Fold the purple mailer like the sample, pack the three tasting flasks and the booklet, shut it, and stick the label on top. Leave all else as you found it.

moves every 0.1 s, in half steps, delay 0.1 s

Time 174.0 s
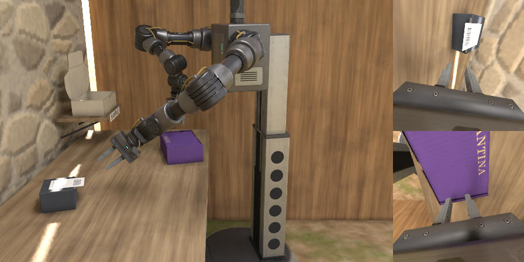C517 R474629702497599514402500479032e437528725 L409632574417555488445416495032e506560540

L483494468502484511500e498508504
L493498490
hold
hold
hold
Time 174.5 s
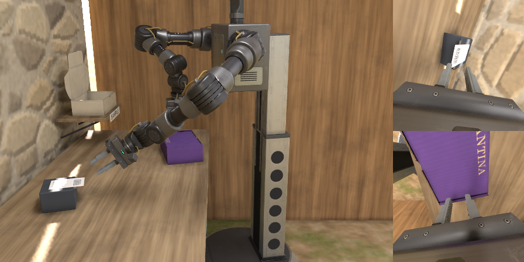C517 R474629703497599514402500479032e437528725 L406631567416550480452413488032e506562541

hold
L499500503
hold
L499500503
hold
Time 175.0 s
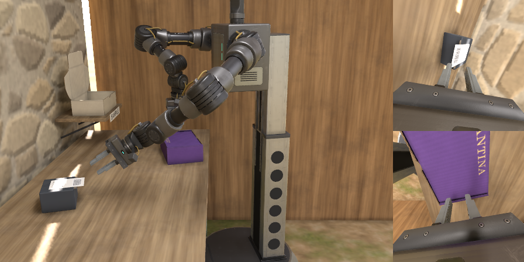C517 R474629702497599514402500479032e437528725 L406631568416550480452413489032e506562541

hold
hold
L493522497497500517500
L484542491492500534500
L477554487490498543500
L466544485489498541500
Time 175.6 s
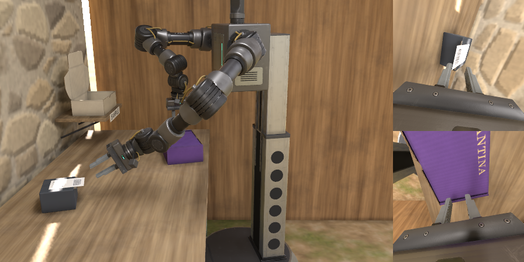C517 R475629703497599514402500479032e437528725 L404636566409536479465407492032e503573547

L461528488492500527500
L458508492496500512500
L466498492
L478500496500500500468
L489500498500500500500
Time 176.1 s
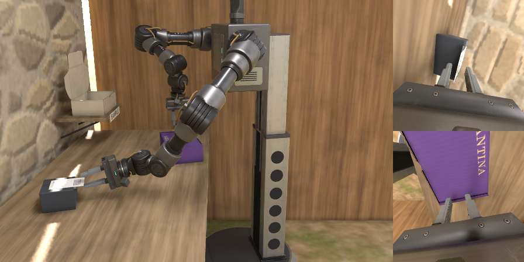C517 R474629703497599514402500479032e437528725 L395641563405521477480402495032e499582556

hold
L500500500
hold
hold
hold
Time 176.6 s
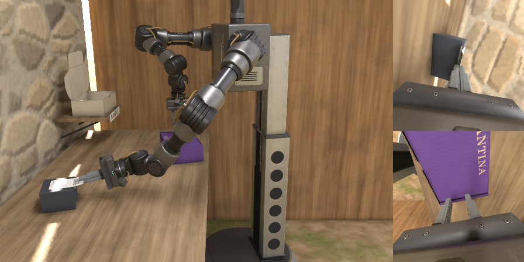C517 R475629703497599514402500479032e437528725 L394640563405520477481402495000e498582556

hold
L517500503
L534492508e513486479
L572470517499500506500e531484467
R503498501 L597444522496500512500e542486462
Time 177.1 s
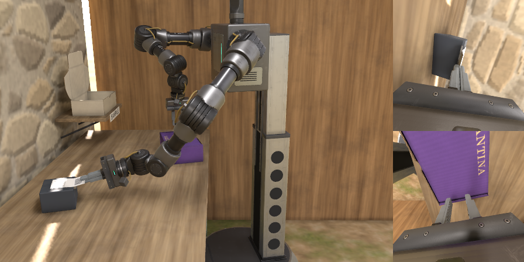C517 R474629702497599514402500479032e437528725 L400638565405519477481402496000e501580553

L606432532497506514500e550486459
L601434543498514511500e558490461
L591452567498530508500e562492463
L586472592499546506500e555488468
L586488611501558504500e543480471
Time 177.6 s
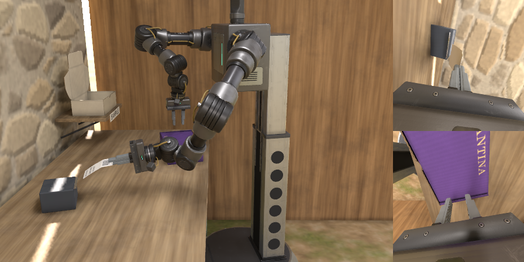C517 R474629702497599514402500479032e437528725 L422625577401512490488401499000e515577543

L590494616501562502500e532476476
L591498617501564502500
L591498617501564502500e532480479
L591498617501564502500e532486483
L594496615500564500500e529486486
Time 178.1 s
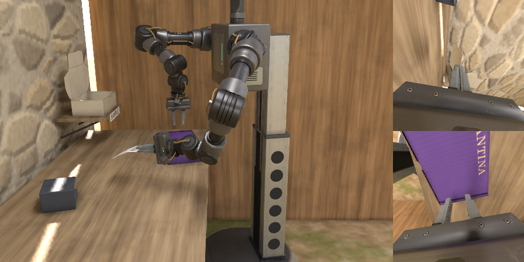C517 R474629702497599514402500479032e437528725 L447624609412511546490401505000e523572538

L596496614500564500500e511486491
L597496613500564500500
L596498611500564500500e488494501
L599498612500564500500
L599498612500562500500
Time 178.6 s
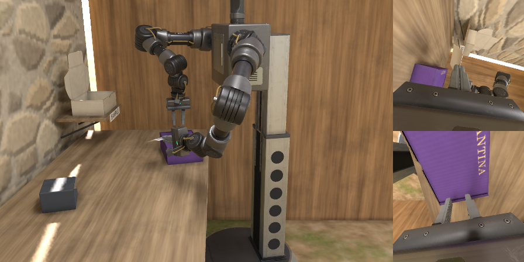C517 R474629702497599514402500479032e437528725 L468623634443511582494401509000e523570537

L589500611500558500500e453516524
L559506617497544499500
L528510621494530499500
L504510603494516499500
L495508571
